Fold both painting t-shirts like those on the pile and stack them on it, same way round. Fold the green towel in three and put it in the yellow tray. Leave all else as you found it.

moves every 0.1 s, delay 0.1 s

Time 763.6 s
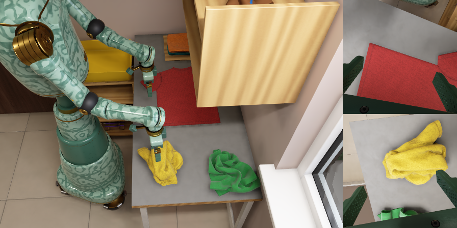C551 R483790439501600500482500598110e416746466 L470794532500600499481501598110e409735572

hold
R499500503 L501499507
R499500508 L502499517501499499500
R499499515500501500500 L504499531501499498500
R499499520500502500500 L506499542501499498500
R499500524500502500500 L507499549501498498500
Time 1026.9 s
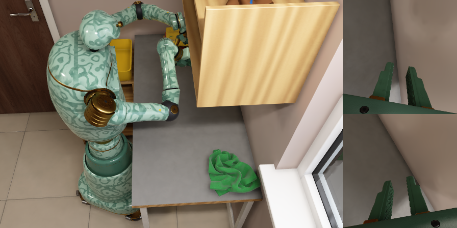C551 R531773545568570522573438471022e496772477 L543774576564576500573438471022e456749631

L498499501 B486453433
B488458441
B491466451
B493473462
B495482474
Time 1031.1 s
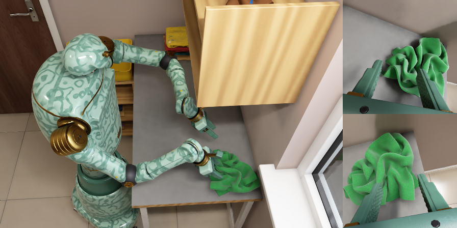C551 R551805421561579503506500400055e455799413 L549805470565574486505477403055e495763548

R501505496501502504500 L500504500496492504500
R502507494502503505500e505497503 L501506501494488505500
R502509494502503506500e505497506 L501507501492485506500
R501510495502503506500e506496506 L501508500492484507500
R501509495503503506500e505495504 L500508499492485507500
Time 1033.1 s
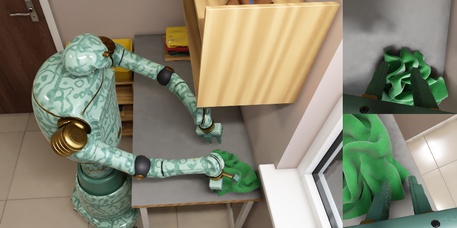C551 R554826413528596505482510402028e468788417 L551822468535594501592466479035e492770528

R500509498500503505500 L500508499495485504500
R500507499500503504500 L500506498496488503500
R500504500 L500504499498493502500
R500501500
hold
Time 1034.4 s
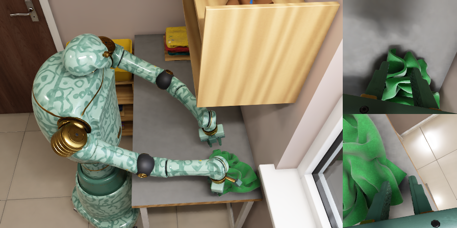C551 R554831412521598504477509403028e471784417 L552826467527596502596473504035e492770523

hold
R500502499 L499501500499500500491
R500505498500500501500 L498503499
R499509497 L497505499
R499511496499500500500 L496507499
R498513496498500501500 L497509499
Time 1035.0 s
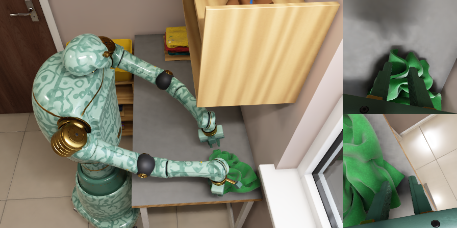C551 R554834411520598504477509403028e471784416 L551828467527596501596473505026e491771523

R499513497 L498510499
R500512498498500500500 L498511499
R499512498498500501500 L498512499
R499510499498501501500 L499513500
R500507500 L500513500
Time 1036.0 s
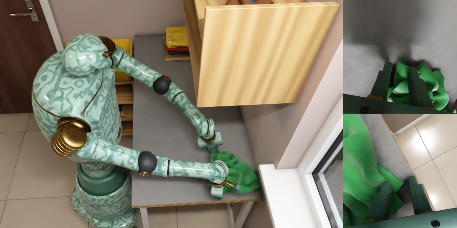C551 R555843411517598500476504403028e473781417 L551841466527596501596473505026e488775519

R499506501 L502506500
L501504500
hold
hold
hold
hold
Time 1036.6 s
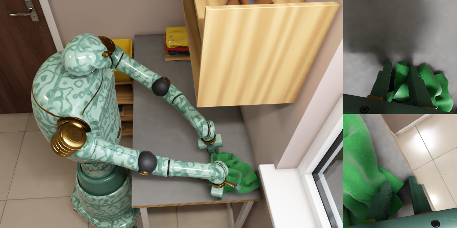C551 R555844411518598500476505403028e473781417 L552844466527596501596473505026e488775516

hold
L502500500
L502501499
hold
hold
L501500501
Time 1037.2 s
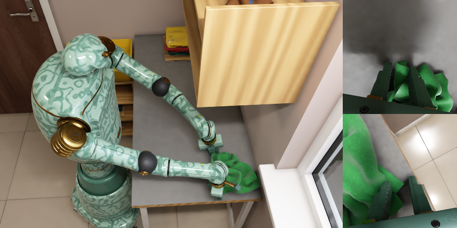C551 R555844411518598500476505403028e473781417 L552844466527596501596472505026e488775515

hold
R499505501
R499503501
R499500501
R499497501
R498495499
R498493497
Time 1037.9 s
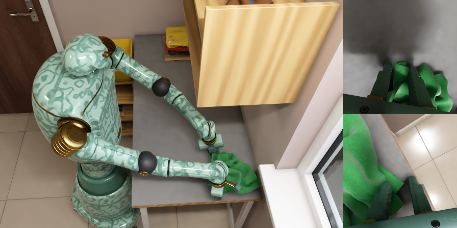C551 R555843411517598500476504403028e473782418 L553844466527596501596473505026e488775516

R498494495
R498497493
R498500491
R499501491
R499502493
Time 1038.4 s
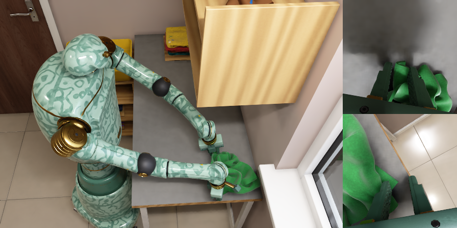C551 R554841408518598500476504403028e472783416 L553844466527596501596473505026e488775516

R499504495
R499506498
R500505502
R501503505
R501501507
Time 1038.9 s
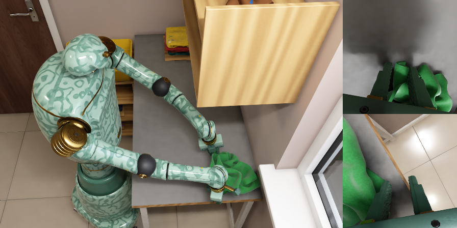C551 R553844406517598500476504403028e472783416 L553844466527596501596473505026e488775516

R501500508
R501500509
R502500509
R502500509
R500501506
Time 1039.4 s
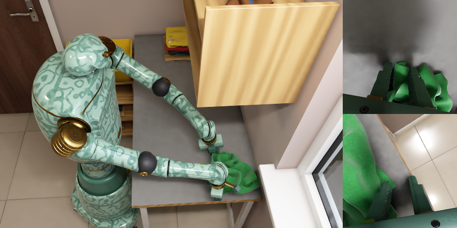C551 R554844411517598500476504403028e473781417 L552844466527596501596473505026e488775516

R499502502
R499503500
hold
hold
L500500500500500500497
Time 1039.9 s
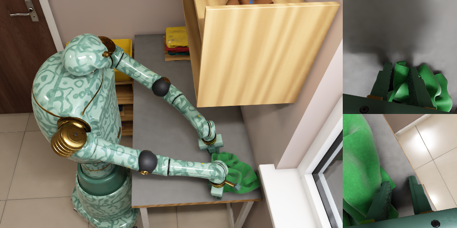C551 R555845412518598500476504403028e473781418 L552844466527596501596473505026e488775515

hold
L500500500500500500497
hold
L500500500500500500497
hold
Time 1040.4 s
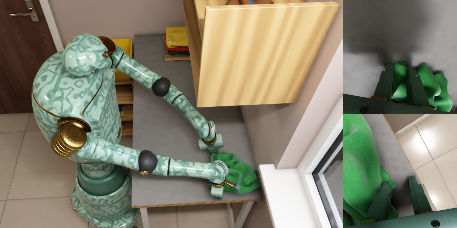C551 R555845412518598500476504403028e473781418 L552844466527596501596473505017e488775515

L499499500501500500497
hold
L500500500500500500497
hold
L500500500500500500497
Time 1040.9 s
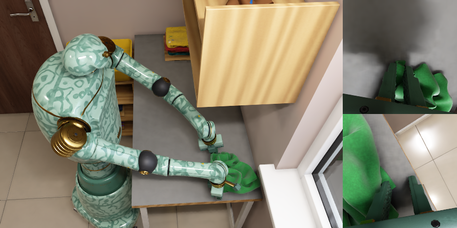C551 R555845412518598500476504403028e473781418 L552844466528596501596472505012e488775515

hold
L500501501500500500497
hold
L500501501
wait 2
L497495502
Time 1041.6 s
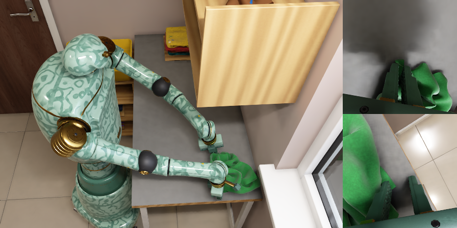C551 R555845412518598500476504403028e473781418 L552844466528596501596472504006e488775515

L494488503
L489481505500498500490
L486476508499496501500e505500528
L485475513497493501500e504500531
L485477518495489502500
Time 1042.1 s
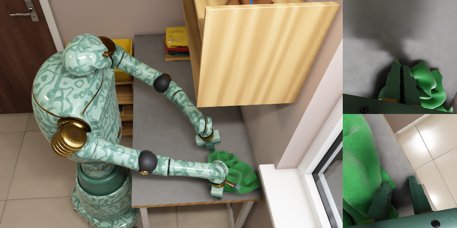C551 R555845412518598500476504403028e473781418 L548836468528596501596472507003e489776525

L485481521495488502500
L486484524495488502500
L485486526495487502500
L485489528495486502500
L485494527495486503500
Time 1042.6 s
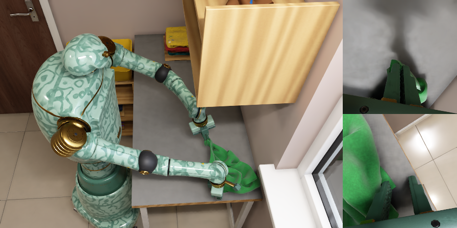C551 R555845412518598500476504403028e473780418 L540826480526597498593476529003e488777542

L485498526494487503500
L484499526494487504500
L484500526494486504500
L484500527494486504500
L484500527494487504500
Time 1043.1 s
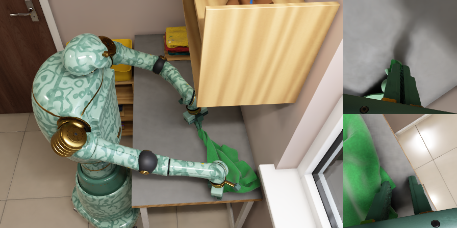C551 R555845412518598500476504403028e473780418 L532825494522597494583485553003e483779559

L485500527494487504500
L486500526495487504500
L488500521496490503500
L491500515497493502500
L496500508
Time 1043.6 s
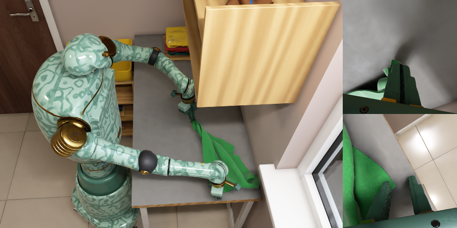C551 R555845412518598500476504403028e473780418 L525825507518598488570496572003e476779574

L499500503499498501500
hold
hold
hold
hold
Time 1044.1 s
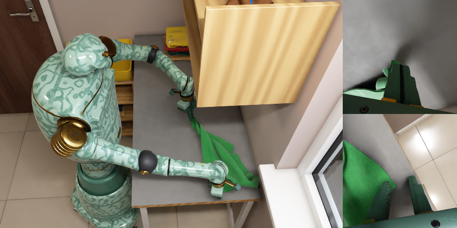C551 R555845412518598500476504403028e473780418 L524825510517598487567498574003e474778576

L499499499
hold
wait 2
R499500500500499500504
R499498500
R500495501501497501500
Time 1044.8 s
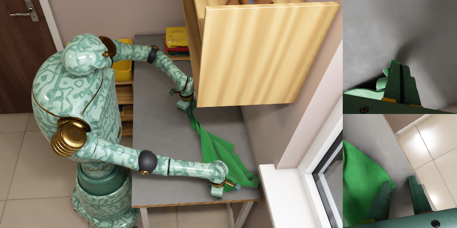C551 R555844412518598500476504403028e473781418 L524825509517598487567498574003e474778576

R501492503503495500500
R503493505503494500500
R503496507503493500500
R504498508503493500500
R504501508502493500500
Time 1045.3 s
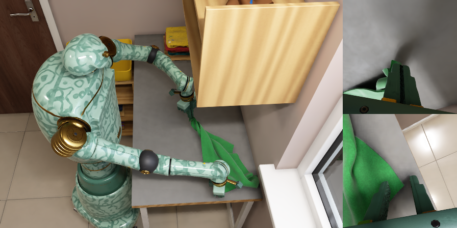C551 R556842414517598506485508401032e475778418 L524825509517598487567498574003e474778576

R503504506
R501507503501498500500
R500506501
R500504500
hold
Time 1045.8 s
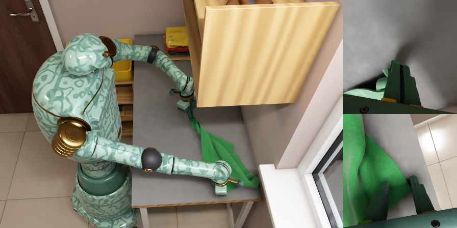C551 R557844417516598509492511401032e478773416 L524825509517598487567498574003e474778576

R499502501
hold
hold
R499502501500500500497
hold
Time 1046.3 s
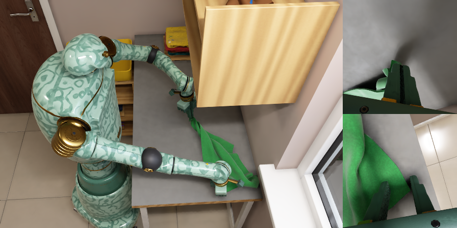C551 R557844417516598509492510401032e478772416 L524825509517598487567498574003e474778576

R499502501501500500497
hold
R499502500500500500497
hold
R499502501500500499497
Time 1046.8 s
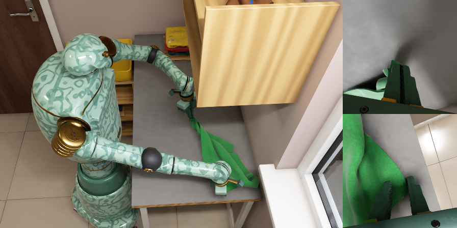C551 R557845417516598509492510401024e478773416 L524825509517598487567498574003e474778576

hold
R499502500500500500497
hold
R499502499500500500497
hold
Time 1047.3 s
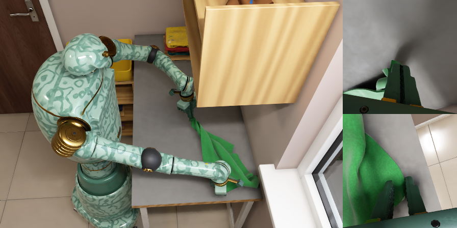C551 R557845417517598509492510401019e478774417 L524825510517598487567498574003e474778576

R499502499500500500497
hold
R499502498499500500497
R499502498499500500493
R499502498499500500494
